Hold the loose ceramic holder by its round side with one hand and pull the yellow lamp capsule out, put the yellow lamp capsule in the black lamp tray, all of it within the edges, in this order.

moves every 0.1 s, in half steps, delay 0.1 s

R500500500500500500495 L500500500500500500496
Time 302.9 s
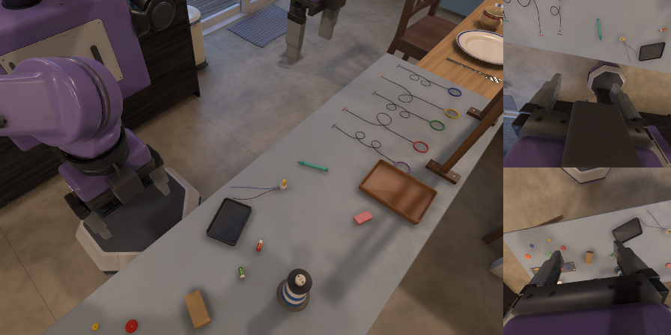C553 R455606308500600500569500572094e373547294 L528584388500600500431500427094e455519428

R504502502504504500500 L500504496500504500500
R515504504508510501496 L499510490498512500492
R529510511516520502500 L498520480496522500500
R544514515522528502495 L499530470496532500495
R557520522526536501500 L498540460496538498500
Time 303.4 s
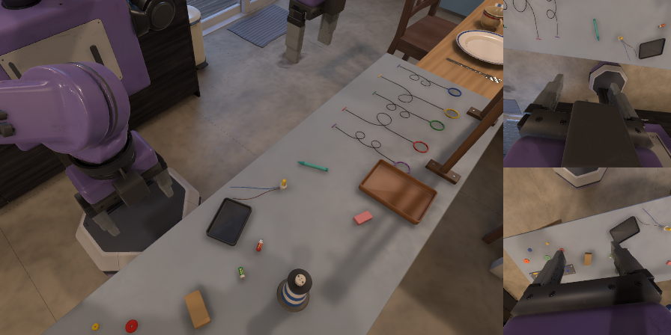C553 R458606309499600506574497567080e375548294 L528586386500600499426499433081e456519428

R565524525528538501495 L497548454494540499496
R572528528530538503500 L494554448494542499500
R574530530530538503495 L494558448494542501496
R576530534530538501500 L494558448494542499500
R576532532530538501495 L495560450494540501496
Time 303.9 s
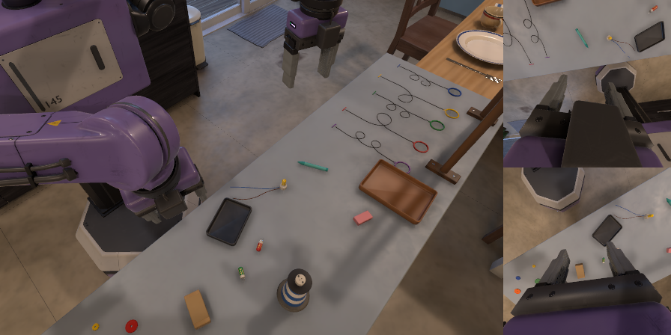C553 R474612315502596528590486541070e389558295 L527598375499600495408497460073e463522427

R574534534530538501500 L495560452494540499500
R572534532528540501496 L493560454494540499496
R570536535528540501500 L495562456494542499500
R570538537530540501495 L493564456494542499496
R568542537530538501500 L493564458494542501500
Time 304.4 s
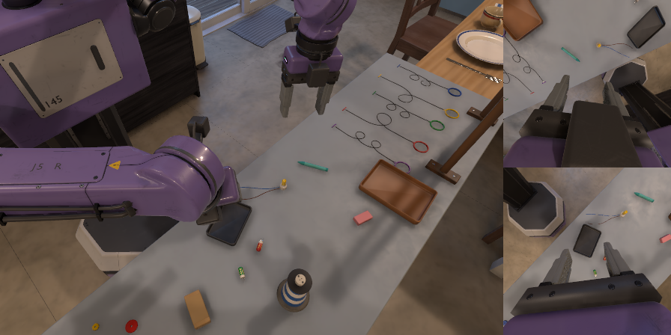C553 R487619321510589544597482514056e397566297 L526609366498600492401497486061e468525424

R568542537530538501495 L494566460494542501496
R564544537530538501500 L494568462494542499500
R563546539530540501495 L494570466492540499495
R561550540528540501500 L495570468492540499500
R557550542528540501496 L493570471494540499496
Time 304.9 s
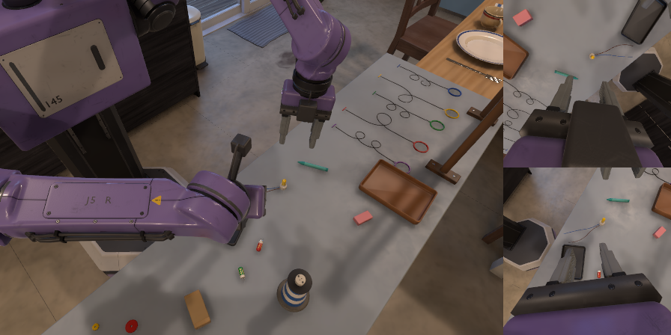C553 R501628329523578558597485483046e404579299 L525624358495599489401497517052e477531421

R553552541528540501500 L493568477494542499500
R547550539530540501495 L494566481494542499496
R538546534530538501500 L494558485494542501500
R530540531530538501495e487546489 L495550489494540501496
R523532524526536499500e486536485 L497540492494536499500
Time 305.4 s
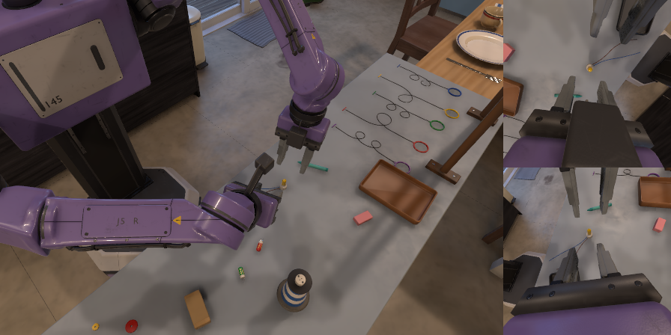C553 R512639338540565565587494452032e406592300 L524638353491599486412498548040e487540418

R516524518522530500500 L498530496494530499500
R509514511516522500500 L498518498496522498500
hold
hold
hold
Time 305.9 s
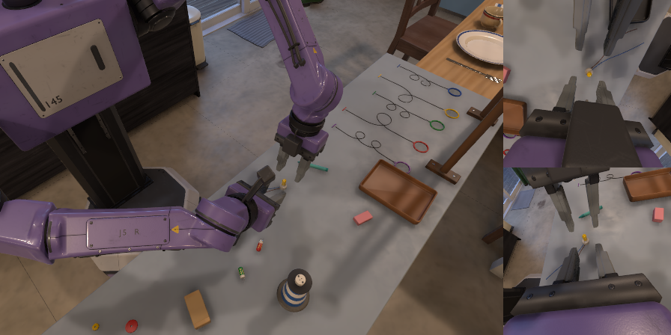C553 R514643340549558565579500439032e404596299 L523643353489598485421500561040e490542419

R500500500500500498497 L500502500500500500497
R502506504500500498497 L498512500
R505514510 L496522500500500500497
R508522515 L494534499
R510526521500500500497 L496540498500500500497
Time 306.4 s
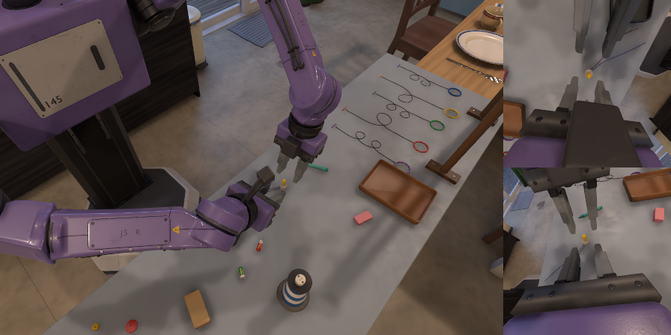C553 R514644341550557565579500439029e404597299 L523645353489598485421500561034e490543419

R513526525 L496538498
R515524525 L498532500500500500497
R515518525 L498522500
R515514523500500500496 L500514500500500500493
R512508519
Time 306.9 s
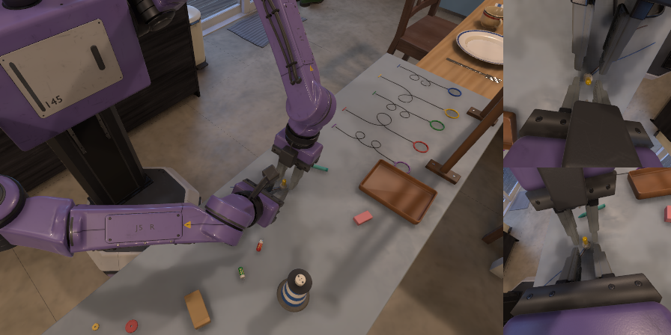C553 R517649346550557565579500439022e407600303 L523652353489598485421500561021e492546416

R510506517 L500504500500500500490
R507504513
R507502509
R504502504
R502500502500500500497 L500500500500500500494
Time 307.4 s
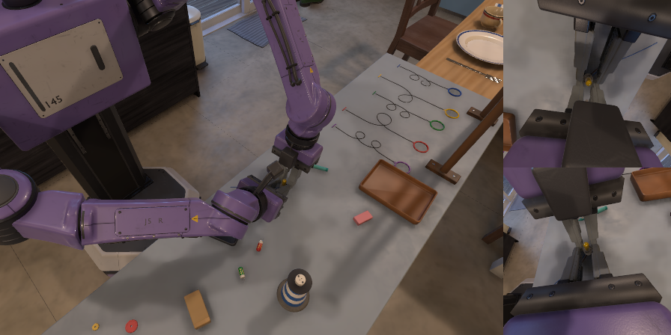C553 R519650349550557565579500439022e410601306 L523652353489598485421500561016e492547416

R500500500500500500497
hold
R500500500
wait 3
R500500500500500500488
hold
hold
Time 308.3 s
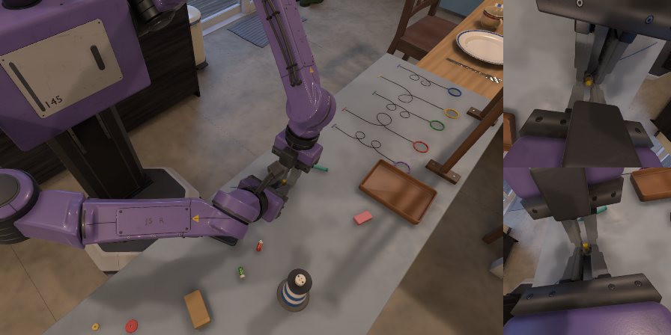C553 R519650349550557565579500439009e410601306 L523652353489598485421500561016e492547416

hold
R500498500
R500496500500500500497
R500490500
R498486500
R498480500
R498476500
R500478500
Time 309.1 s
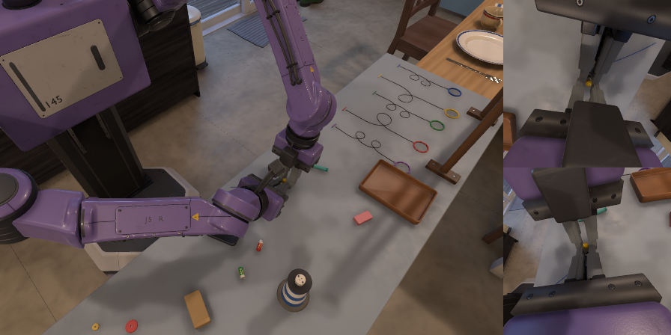C553 R519648349550557565579500439009e410600306 L523652353489598485421500561016e492547416

hold
hold
R500500500
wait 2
R493496493494500505500
R489492487489500507500
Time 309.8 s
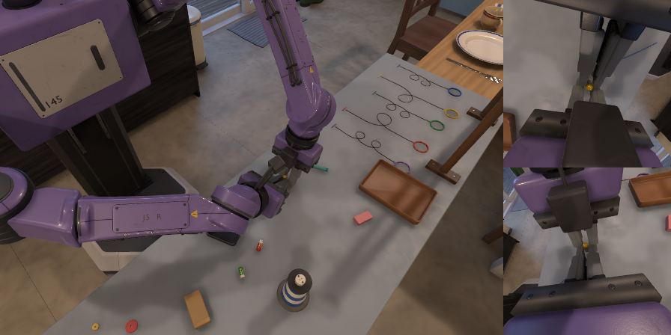C553 R519646349550558565579500439009e410599305 L523652353489598485421500561016e492547416

R489490487e495488490
Re493516495
Re494544501
Re495556507
R500500498e497562512
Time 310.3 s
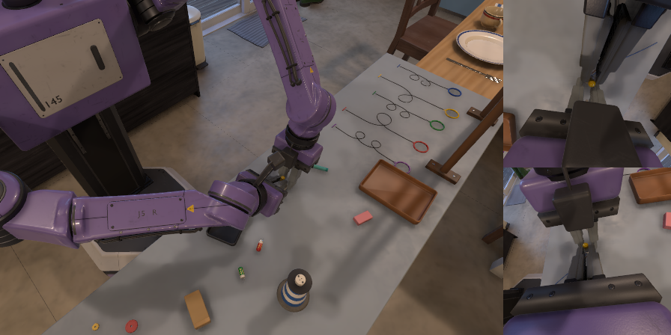C553 R518645347548562562580499439009e409599304 L523652353489598485421500561016e492547416

Re496562517
R500500498500500500500e496560523
Re499558528
Re502556534
R500502498498500502500e500548534 L498500500500500500514
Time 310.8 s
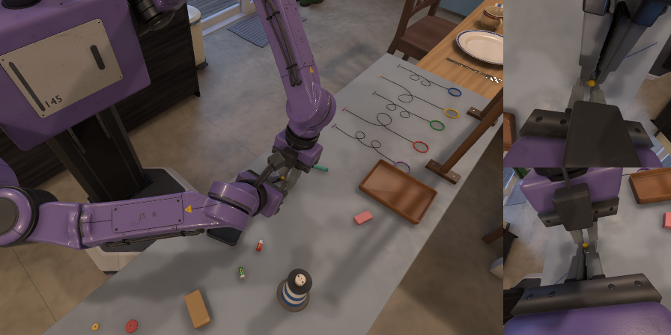C553 R518645347548562563580500440009e408614309 L523652353489598485421500561016e492547416

R489496489489500507500e501518512
R475486475476498517500e501478488
R462478464462498522500e503452472 L500494500
R455476461459496527500e503436470 L500488502
R451478461457496529500 L502472504
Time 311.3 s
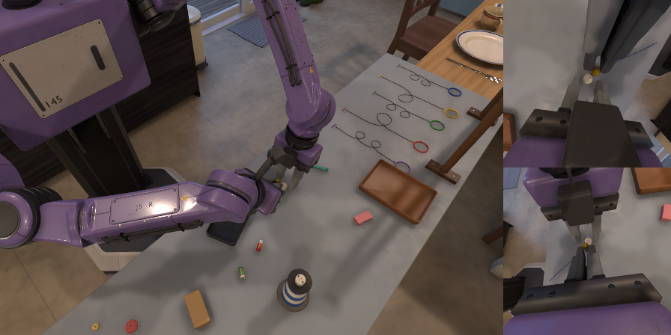C553 R513642342540576551580498441009e408612308 L523652353489598485421500561030e492546416

R449480461457496529500 L505456510
R450482463457496529500 L510440519
R448482463457496529500 L518432532
R448486463457496531500 L525434546
R448490465455496531500 L532442557
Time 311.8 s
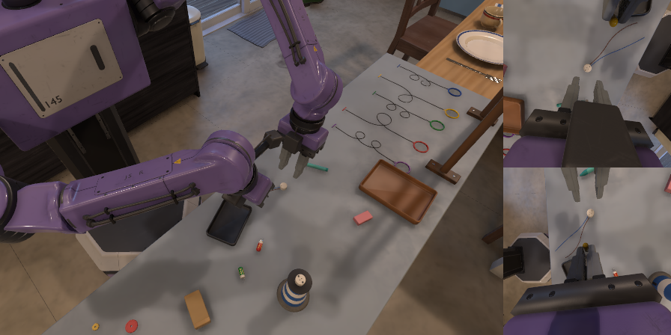C553 R503639335523593529582497443009e409600304 L525642356489598485421501561030e490542421

R448496465455496531500 L535454561
R448502467457496529504 L535464561
R452512469457496529500 L528474553
R457522473457496529500 L523484544
R468532479457496531500 L515492527
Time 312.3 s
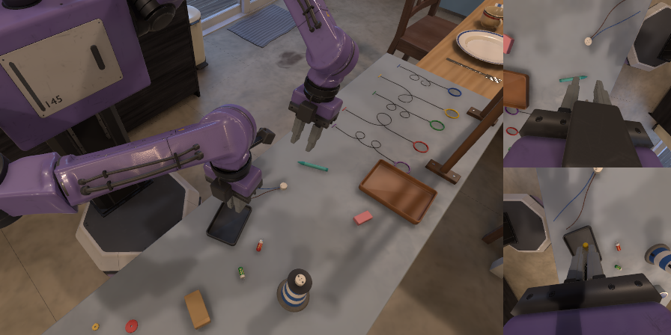C553 R492639328500600495585497447009e411587306 L532633369489598485421500561030e490538433

R476540485457496529500
R487540489457496529500e544498572 L502498504
R491536495457494529500e545506584
R496528498461496526500
R498522502466496522500
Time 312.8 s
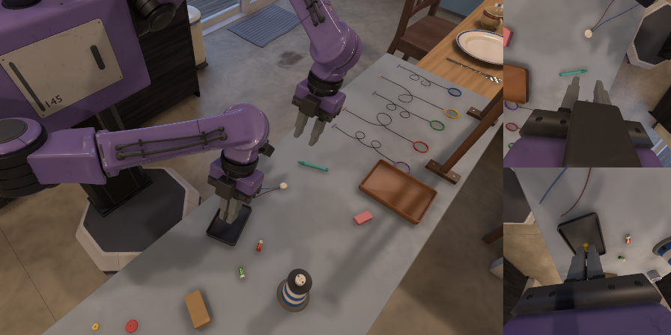C553 R489647326480592466587500450009e420585321 L533632371489598485421500561030e490538434

R500514502477498513500
R500510500
hold
hold
hold
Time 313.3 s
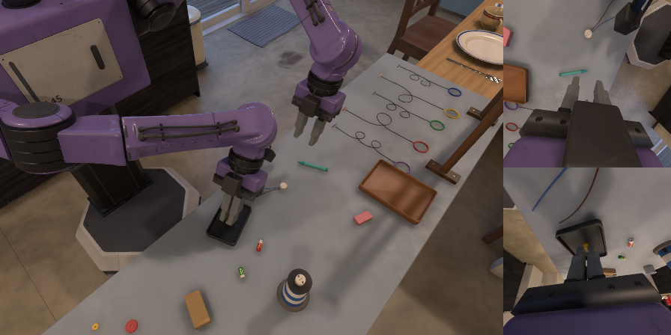C553 R489649326476587457587500451009e422587328 L533632371489598485421500561030e490538434

hold
R500500500500500500513
R500500500
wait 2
R500496500
R500486500
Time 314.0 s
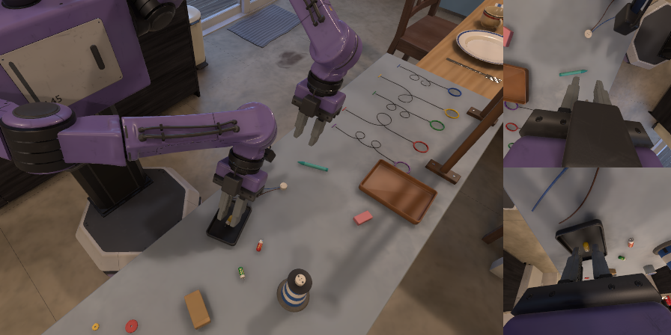C553 R489649326476587457587500451022e422587328 L533632371489598485421500561030e490538434

R500466500
R500436500
R500414500
R498408500
R498422500
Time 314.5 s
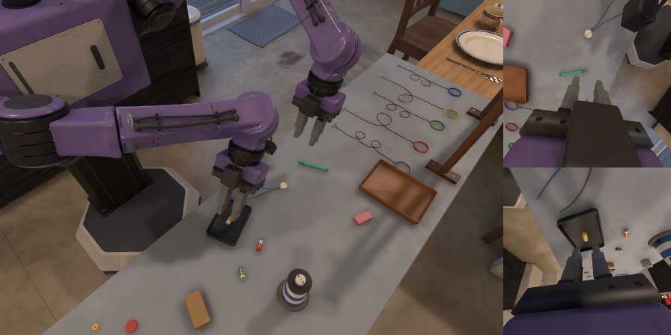C553 R489639326476587457587500451022e422579328 L533632371489598485421500561030e490538434

R498450500
hold
hold
hold
R500500500
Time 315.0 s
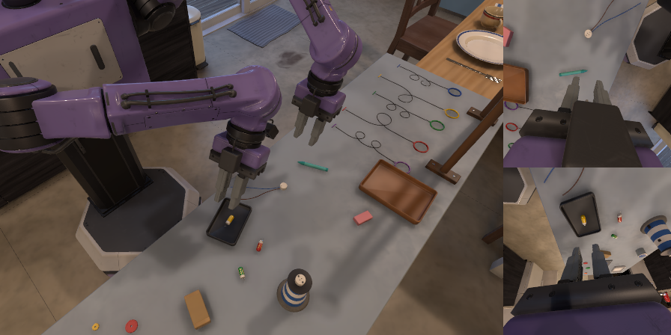C553 R489631326476587457587500451022e421575328 L533632371489598485421500561030e490538434

hold
hold
hold
hold
hold
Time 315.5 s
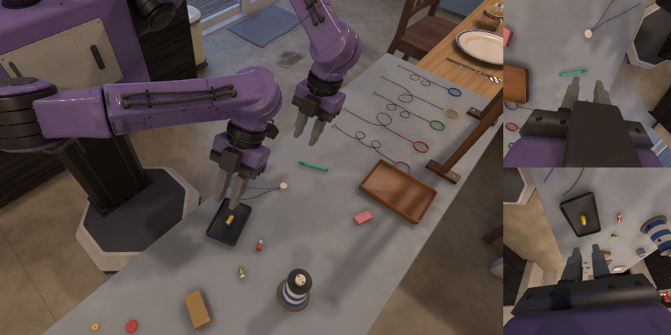C553 R489631326476587457587500451022e421575328 L533632371489598485421500561030e490538434

hold
hold
hold
hold
hold
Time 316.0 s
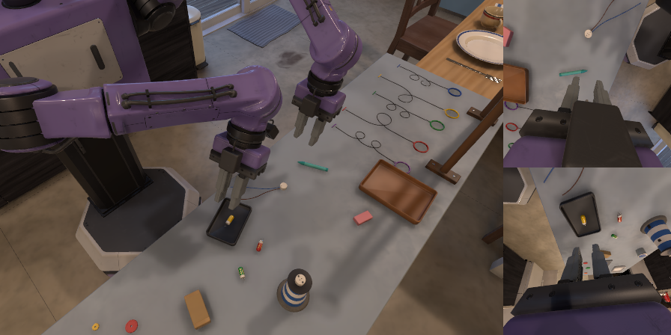C553 R489631326476587457587500451022e421575328 L533632371489598485421500561030e490538434

done
